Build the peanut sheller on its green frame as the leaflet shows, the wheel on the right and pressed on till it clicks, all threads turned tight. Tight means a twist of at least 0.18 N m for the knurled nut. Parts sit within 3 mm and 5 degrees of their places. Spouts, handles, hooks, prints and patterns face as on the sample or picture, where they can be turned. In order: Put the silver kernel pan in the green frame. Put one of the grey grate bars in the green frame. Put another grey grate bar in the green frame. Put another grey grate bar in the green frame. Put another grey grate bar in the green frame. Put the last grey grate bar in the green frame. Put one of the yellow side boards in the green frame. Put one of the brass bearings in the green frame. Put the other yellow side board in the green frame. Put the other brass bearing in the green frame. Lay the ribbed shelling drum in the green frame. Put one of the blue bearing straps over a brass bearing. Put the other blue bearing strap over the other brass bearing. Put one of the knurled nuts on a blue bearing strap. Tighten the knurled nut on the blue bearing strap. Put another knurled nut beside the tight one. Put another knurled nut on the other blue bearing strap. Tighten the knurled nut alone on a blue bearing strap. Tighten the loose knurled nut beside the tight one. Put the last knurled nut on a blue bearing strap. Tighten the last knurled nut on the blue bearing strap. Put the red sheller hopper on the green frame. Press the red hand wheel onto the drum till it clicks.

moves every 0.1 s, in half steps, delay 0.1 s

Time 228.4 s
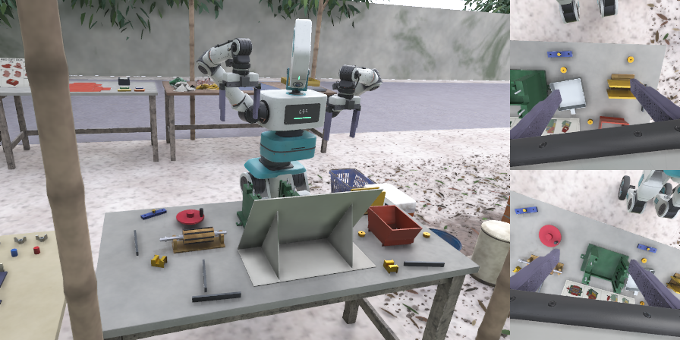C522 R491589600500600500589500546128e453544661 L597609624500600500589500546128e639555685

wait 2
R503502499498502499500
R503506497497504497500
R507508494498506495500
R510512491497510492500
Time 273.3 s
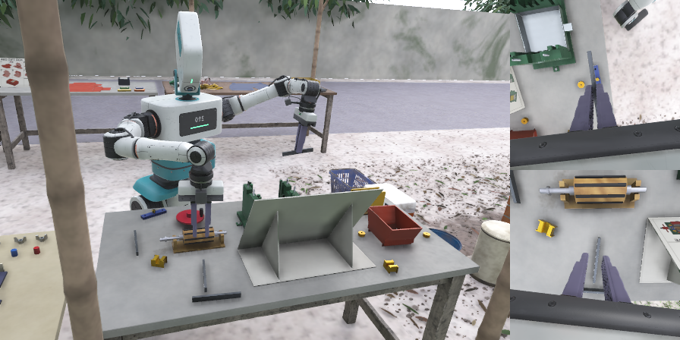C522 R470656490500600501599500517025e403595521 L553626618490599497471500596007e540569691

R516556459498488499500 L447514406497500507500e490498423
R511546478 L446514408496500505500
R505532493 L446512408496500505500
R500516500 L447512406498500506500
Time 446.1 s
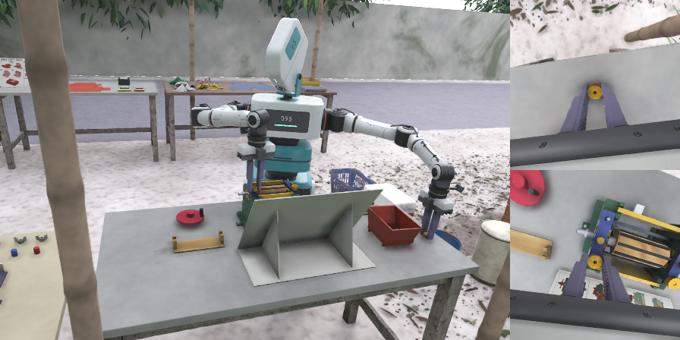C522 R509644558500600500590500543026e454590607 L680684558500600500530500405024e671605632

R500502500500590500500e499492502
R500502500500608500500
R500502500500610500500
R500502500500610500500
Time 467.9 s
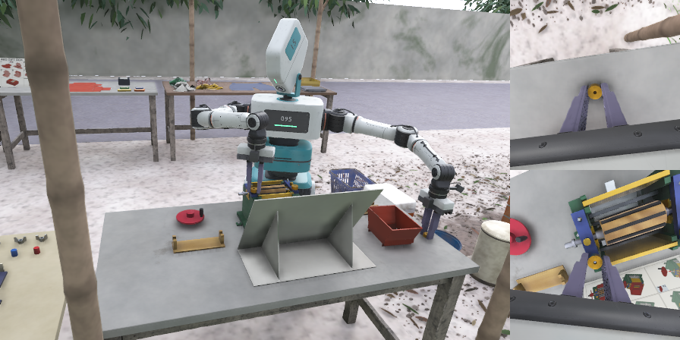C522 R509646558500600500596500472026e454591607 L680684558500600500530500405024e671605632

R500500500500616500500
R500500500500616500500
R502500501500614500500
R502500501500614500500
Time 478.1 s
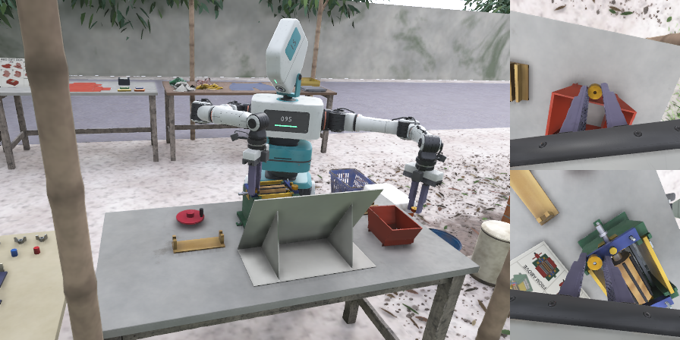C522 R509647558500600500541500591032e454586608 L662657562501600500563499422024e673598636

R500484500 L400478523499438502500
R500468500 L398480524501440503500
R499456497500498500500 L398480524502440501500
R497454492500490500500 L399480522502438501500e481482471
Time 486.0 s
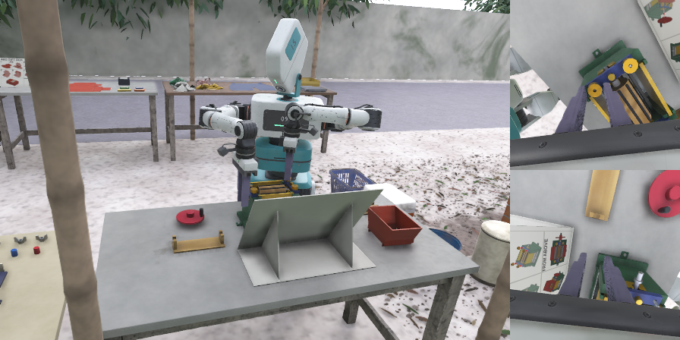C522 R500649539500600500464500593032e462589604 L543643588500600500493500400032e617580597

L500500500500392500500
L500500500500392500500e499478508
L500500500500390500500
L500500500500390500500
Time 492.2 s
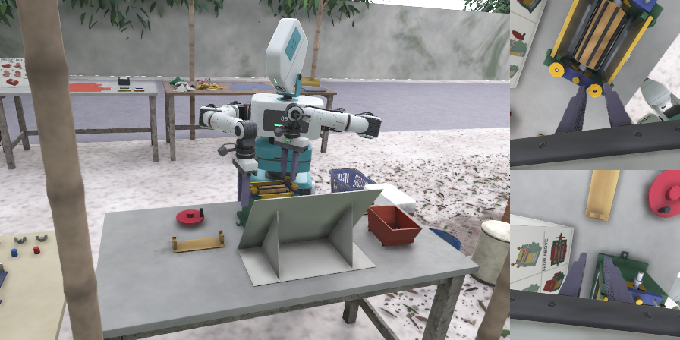C522 R500649539500600500464500593032e462589604 L543643588500600500412500547032e617587595

L498500499500384500500e499482504
L500500500500384500500
L500500500500384500500
L500500500500384500500e500482504
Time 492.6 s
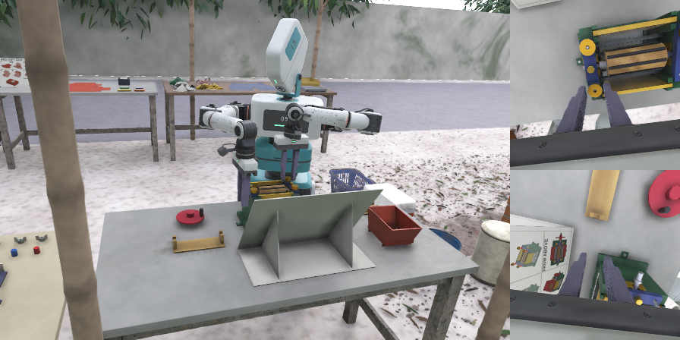C522 R500649539500600500464500593032e462589604 L543643588500600500408500461032e617584596

L500500500501384498500
L500498500500384500500e500478506
L500500500500384500500
L500500500500384500500
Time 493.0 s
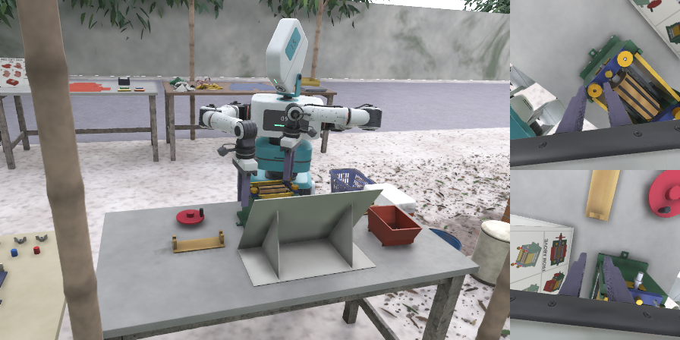C522 R500649539500600500464500593032e462589604 L543643588500600500473500404032e617580597

L500500500500384500500e499476508
L500500500500384500500
L500500500500384500500
L500500500500384500500e496474509
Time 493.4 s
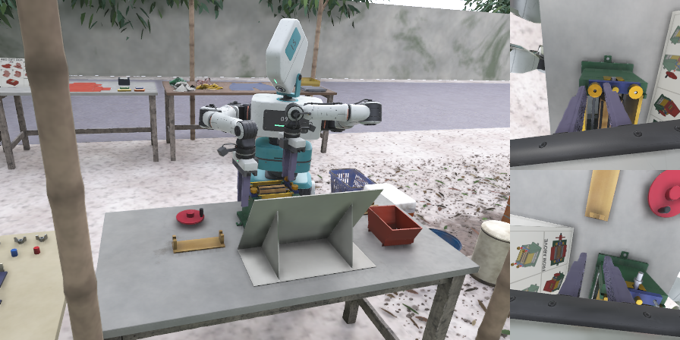C522 R500649539500600500464500593032e462590604 L543643588500600500558500418032e617575599

L500500500500384500500
L500500500500384500500
L500500500500384500500e497474512
L500498500500384500500
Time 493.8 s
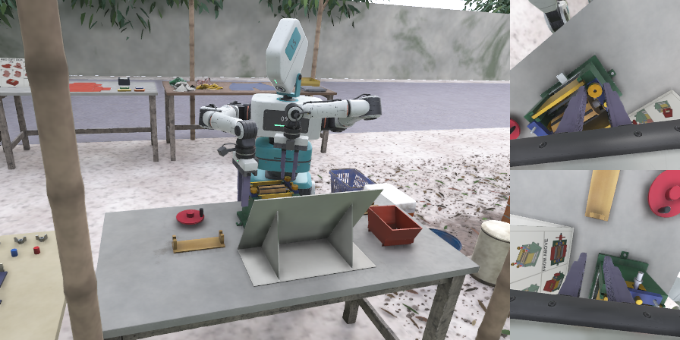C522 R500649539500600500464500593032e462589604 L543643588500600500600500494032e616570600

L500498500500384500500e495472513
L500500500500384500500
L500500500499384502500e493468517
L500506500499398502500
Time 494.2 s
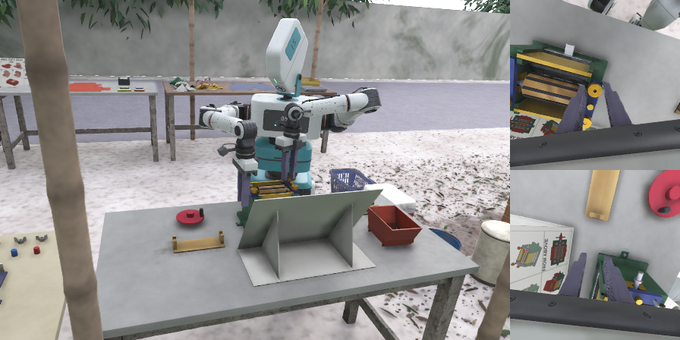C522 R500649539500600500464500593032e462589604 L543643588501600500567500574032e615564603

L500514500500424500500
L500514500500454500468
L500506500500482500500
hold
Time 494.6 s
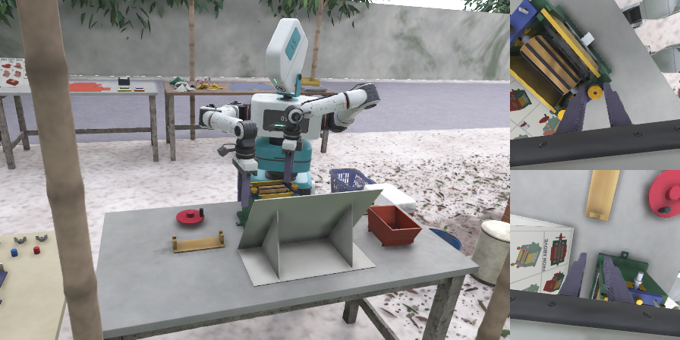C522 R500649539500600500464500593032e462589604 L543645588500600500523500597032e614560605

hold
hold
L500500500500500500500
L500500500500526500500
L500500500500574500500e506516491
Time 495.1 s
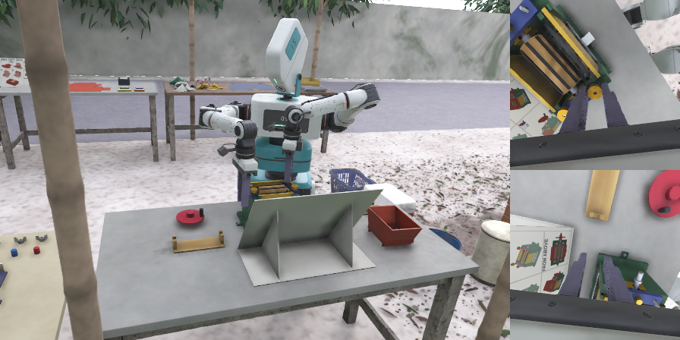C522 R500649539500600500464500593032e462589604 L543645588500600500526500597025e614560605

L500502500500606500500
L500502500500614500500
L500502500500614500500e508528486
L500502500500616500500
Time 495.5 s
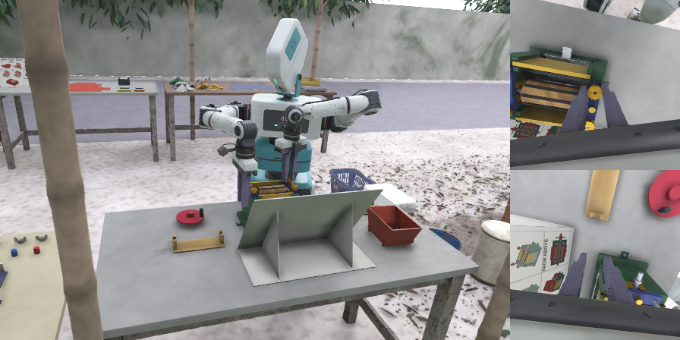C522 R500649539500600500464500593032e462589604 L543646588500600500587500550025e615566603

L500502500500616500500e504526489
L500502500500614500500
L500502500500616500500
L500502500500616500500e504524491
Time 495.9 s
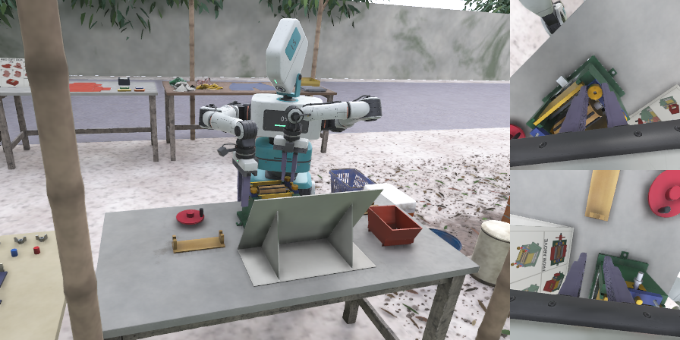C522 R500649539500600500464500593032e462590604 L543646588500600500593500464025e617572600

L500502500500616500500
L500502500500616500500e500518494
L500502500500614500500
L500502500500614500500
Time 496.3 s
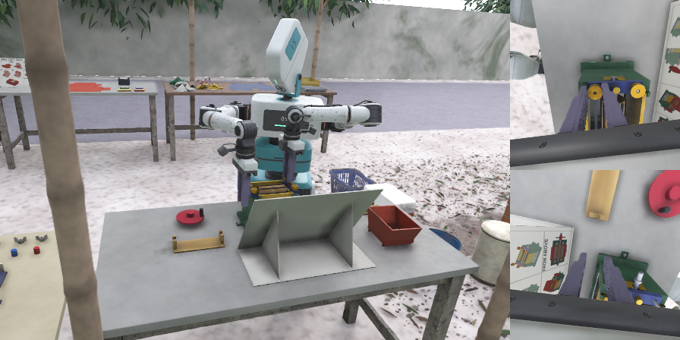C522 R500649539500600500464500593032e462589604 L543646588500600500531500405025e617577598

L500502500501616498500e499520493
L500502500501616498500
L500502500500616500500
L500502500500616500500e500518496
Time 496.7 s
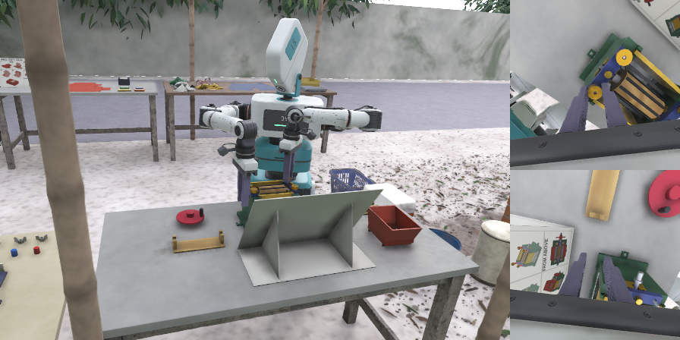C522 R500649539500600500464500593032e462589604 L543646588500600500446500416025e617581597

L500502500500616500500
L500502500500616500500e497514497
L500502500500616500500
L500502500500614500500
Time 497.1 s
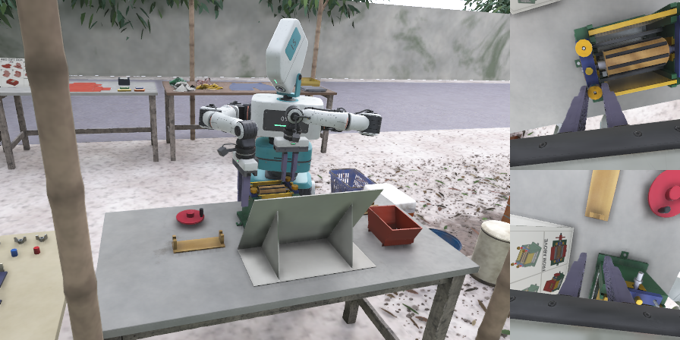C522 R500649539500600500464500593032e462589604 L543646588500600500401500489025e617585596

L500502500500614500500e497514497
L500502500500616500500
L500502500500616500500e501510498
L500502500500616500500
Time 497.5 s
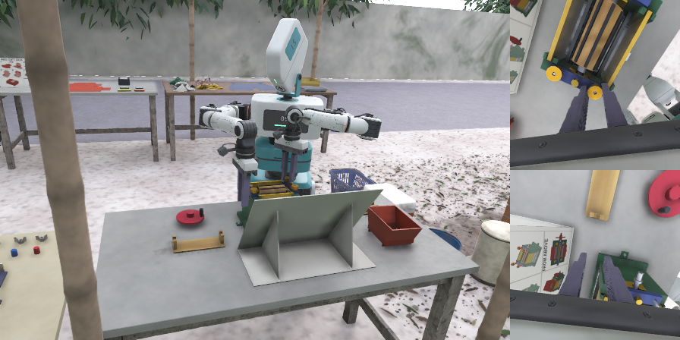C522 R500649539500600500464500593032e462589604 L543646588500600500429500570025e617589595

L500502500500590500500
L500502500500542500500
hold
hold
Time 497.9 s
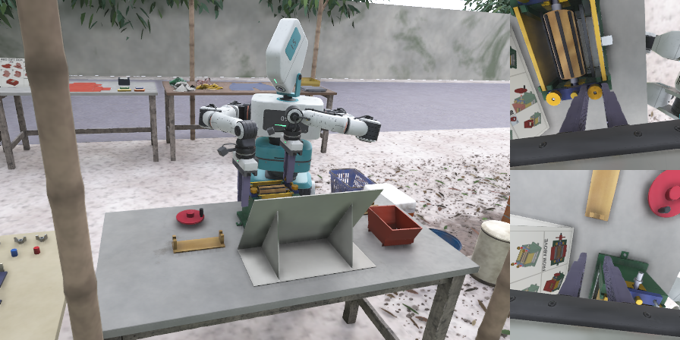C522 R500649539500600500464500593032e462589604 L543646588500600500473500596025e617591595

L500502500500500500510
L500502500500500500507
hold
hold
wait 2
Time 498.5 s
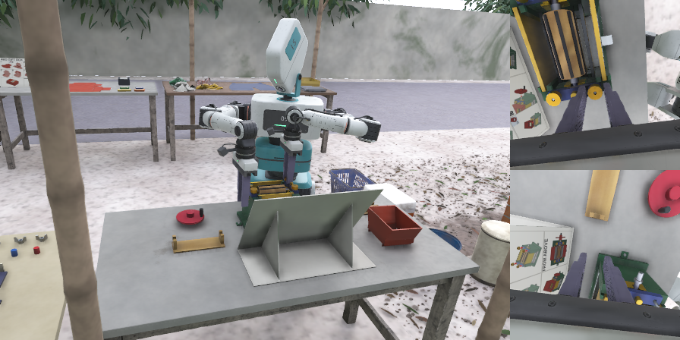C522 R500649539500600500464500593032e462589604 L543646588500600500473500596032e617591594

L500498500500496500500
L500490500500476500500
L500484500500452500500
L498488499500422500500e499478504
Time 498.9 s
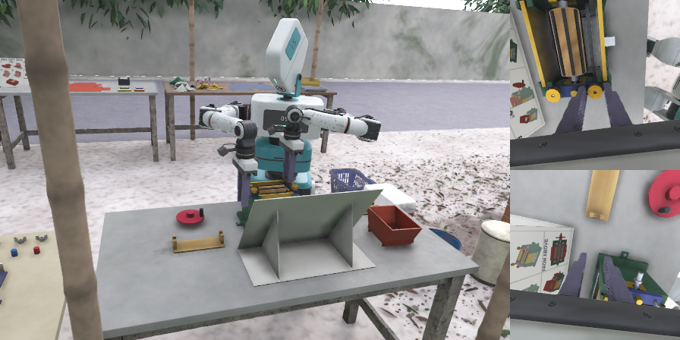C522 R500649539500600500464500593032e462589604 L543645588500600500461500592032e617590595

L498494499500398500500e500478504
L500498500500386500500
L503500499500384500500
L500500500500384500500e505482504
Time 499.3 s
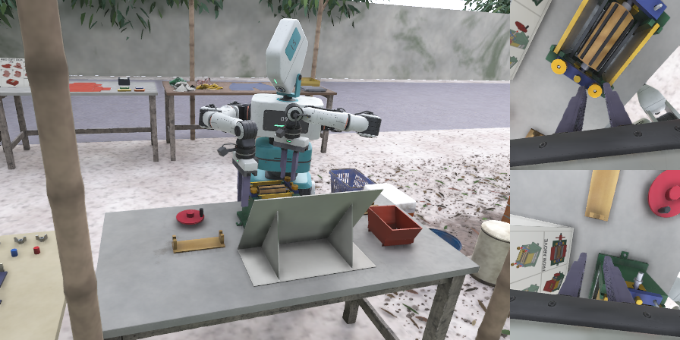C522 R500649539500600500464500593032e462590604 L543643588500600500407500538032e617587595

L500500500500384500500
L500500500498384499500
L500502500500382500500e498478506
L500500500500382500500
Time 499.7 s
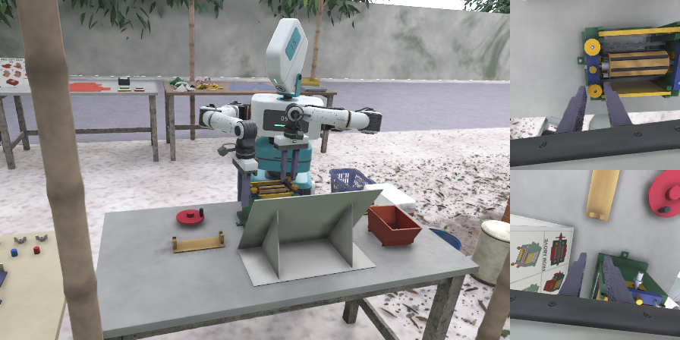C522 R500649539500600500464500593032e462589604 L543644588500600500413500451032e617583596

L500500500500384500500
L500500500500384500500e500480506
L500500500500384500500
L500498500500384500500
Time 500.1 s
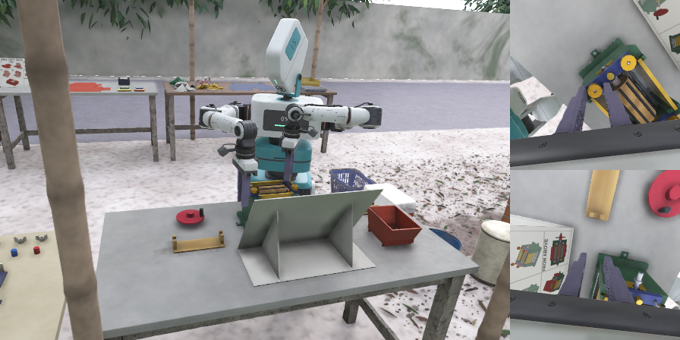C522 R500649539500600500464500593032e462589604 L543644588500600499484499401032e617579597

L499500502502384501500e499476508
L500500500500384500500
L500500500500384500500
L500500500500384500500e498476510
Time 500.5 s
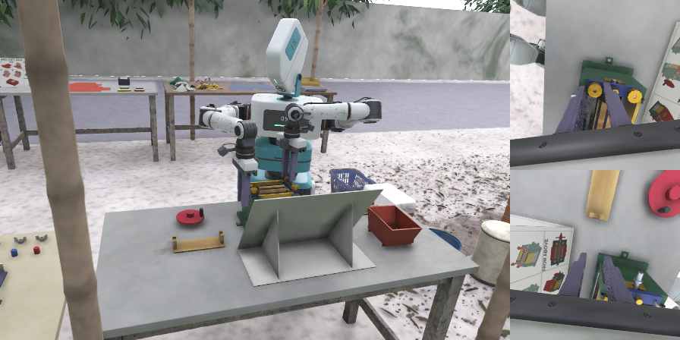C522 R500649539500600500464500593032e462589604 L543644588500600500567500425032e617573599

L500500500500382500500
L500500500500382500500e495472513
L500500500500384500500
L500498500500384500500e495472513
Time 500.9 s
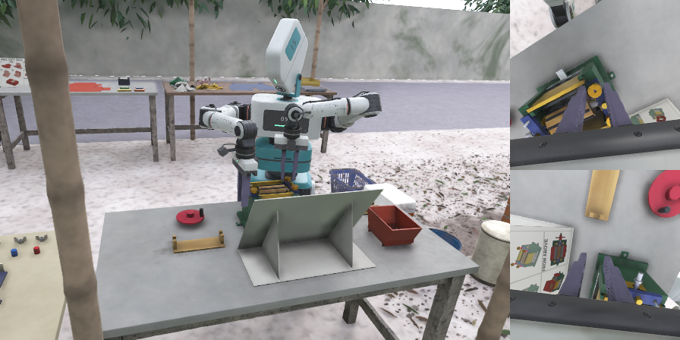C522 R500649539500600500464500593032e462590604 L543644588500600500600500506032e616568602

L500500500500384500500
L500500500500384500500e493468517
L500502500499388502500
L500508500499412502500
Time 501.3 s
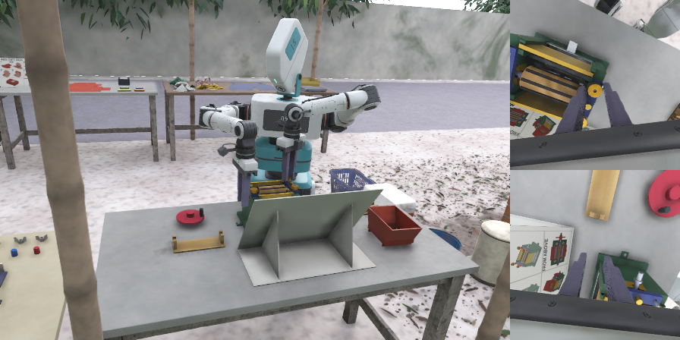C522 R500649539500600500464500593032e462589604 L543644588500600500558500582032e614561605

L500516500500440500468
L500512500500468500500
hold
hold
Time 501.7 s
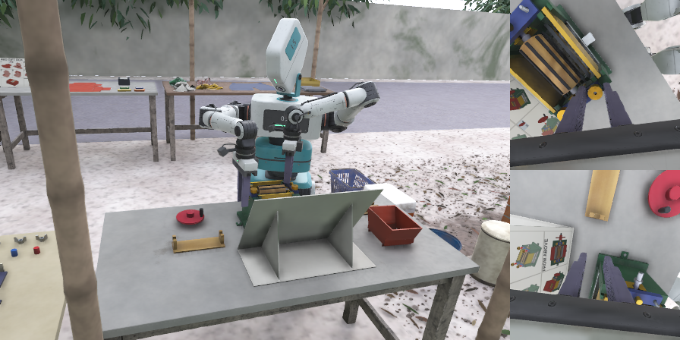C522 R500649539500600500464500593032e462589604 L543646588500600500522500597032e613559606

hold
hold
L500500500500508500500
L500500500500550500500e501508496
L500500500500594500500
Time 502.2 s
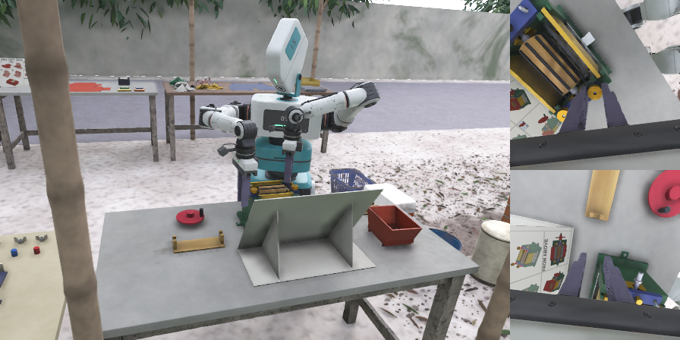C522 R500649539500600500464500593032e462589604 L543646588500600500525500597025e613559606

L500500500500612500500
L500500500500614500500e509528484
L500500500500614500500
L500500500500616500500
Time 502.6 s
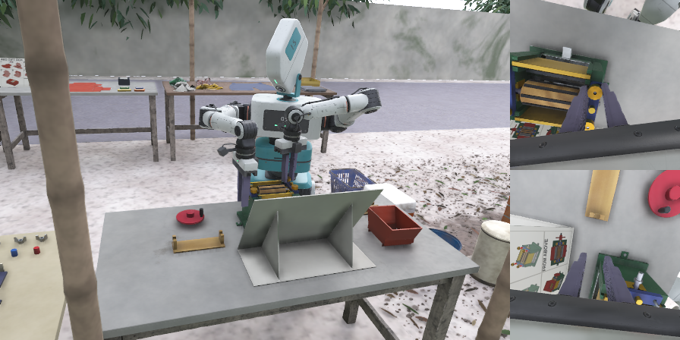C522 R500649539500600500464500593032e462589604 L543646588500600500586500550025e615565603

L500500500500616500500e504526489
L500500500500616500500
L500500500500616500500e504524491
L500500500500614500500
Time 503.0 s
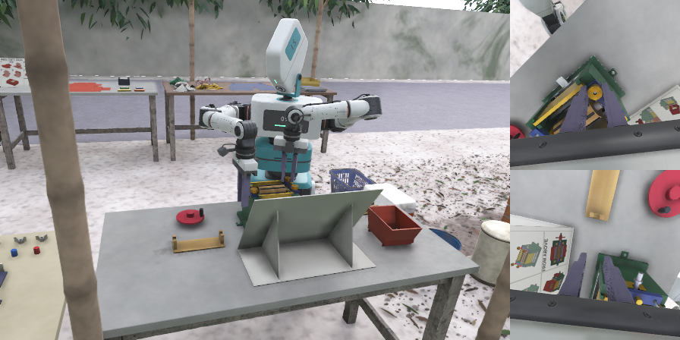C522 R499649539500600500464500593032e462590604 L543646588500600500593500464025e617571600

L500500500500614500500e501520492
L500500500500616500500
L500500500500616500500
L500500500500616500500e500520494
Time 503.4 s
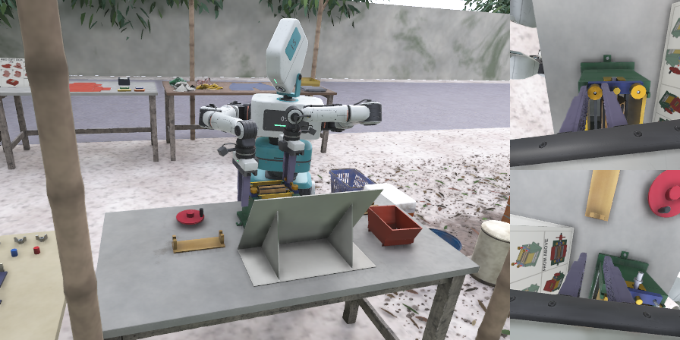C522 R500649539500600500464500593032e462589604 L543646588500600500532500405025e617576598

L500500500500616500500
L500500500500616500500
L500500500500614500500e500516496
L500500500500614500500
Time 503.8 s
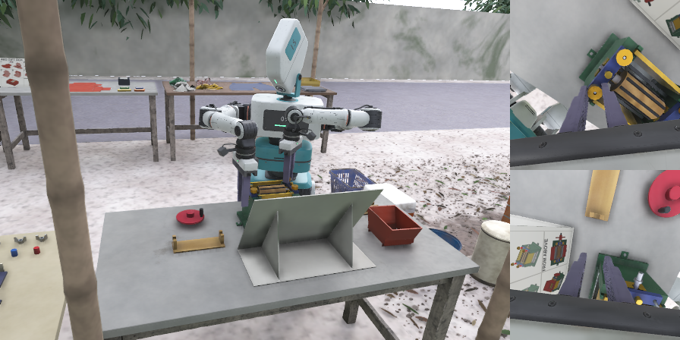C522 R500649539500600500464500593032e462589604 L543646588500600500446500416025e617582597

L500500500500616500500e500516496
L500500500500616500500
L500500500500616500500e497514497
L500500500500616500500
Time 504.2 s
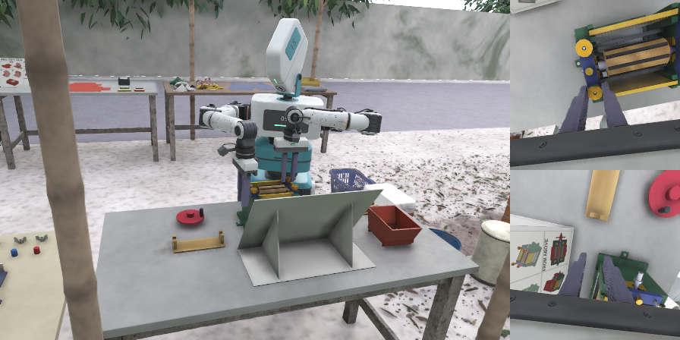C522 R500649539500600500464500593032e462589604 L543646588500600500401500489025e617585596

L500500500500616500500
L500500500500616500500e497514497
L500500500500614500500
L500500500500606500500e496506499
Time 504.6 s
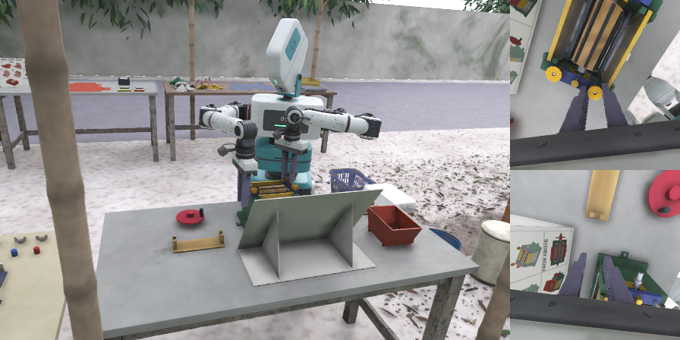C522 R500649539500600500464500593032e462589604 L543646588500600500429500570025e617589595

L500500500500566500500
L500500500500524500500
hold
hold
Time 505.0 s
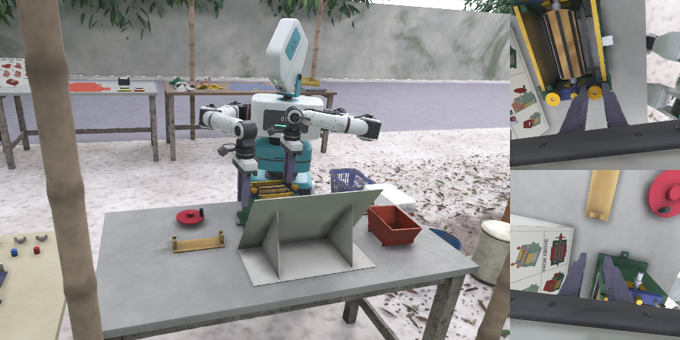C522 R500649539500600500464500593032e462589604 L543646588500600500473500596025e617590595

L500500500500498500510
L500500500500498500507
hold
hold
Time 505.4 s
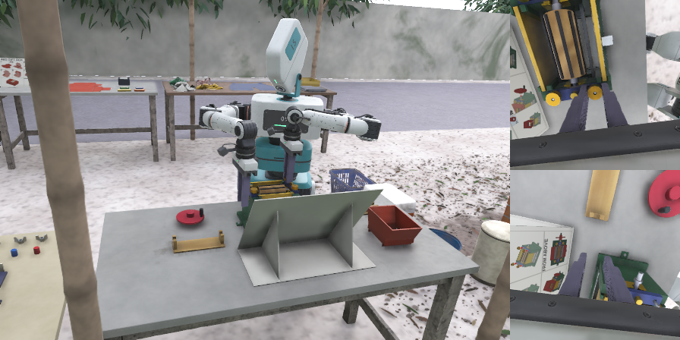C522 R500649539500600500464500593032e462589604 L543646588500600500472500596027e617590595

L500500500500496500500
L500492500500478500500
L500484500500454500500
L500488500500422500500
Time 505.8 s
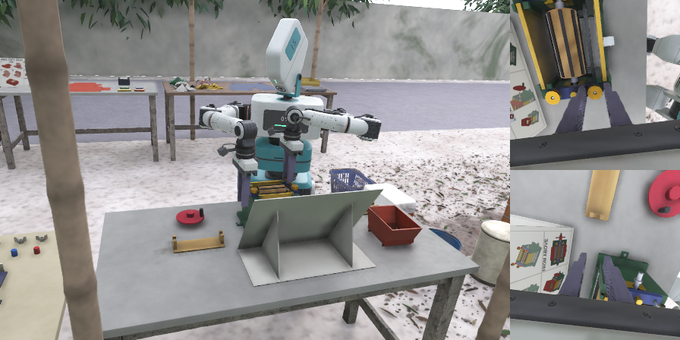C522 R500649539500600500464500593032e462589604 L543645588500600500465500594032e617589595

L500496500500396500500e499480504
L500500500500386500500
L500498500500384500500
L500500500500384500500e499484504
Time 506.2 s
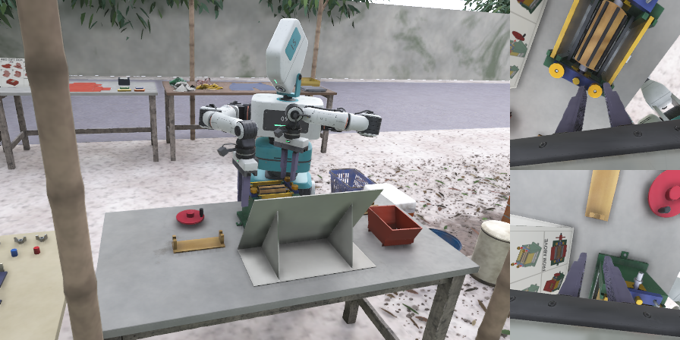C522 R500649539500600500464500593032e462589604 L543644588500600500412500547032e617586595

L500500500500384500500
L500500500500384500500e502480505
L500500500500384500500
L500500500500382500500
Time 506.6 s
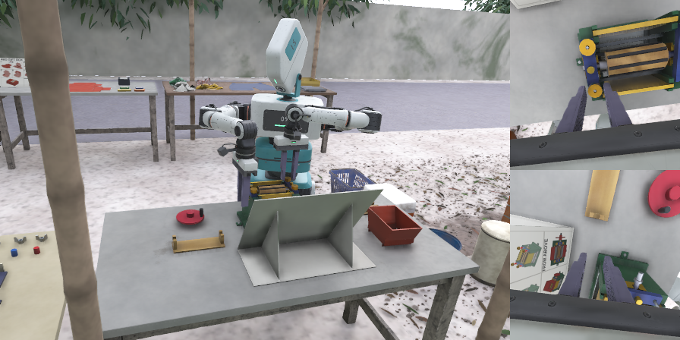C522 R500649539500600500464500593032e462589604 L543644588500600500408500461032e617582596

L500500500500382500500e500478506
L500500500500384500500
L500500500500384500500e499476508
L500500500500384500500
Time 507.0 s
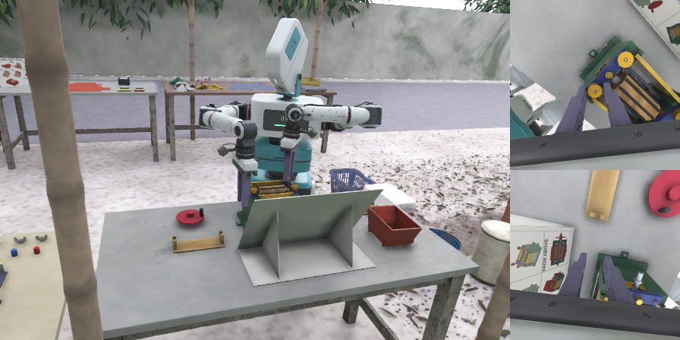C522 R500649539500600500464500593032e462589604 L543644588500600500473500404032e617578598

L500498500500384500500
L500500500500384500500e498474510
L500500500500384500500
L500500500500384500500
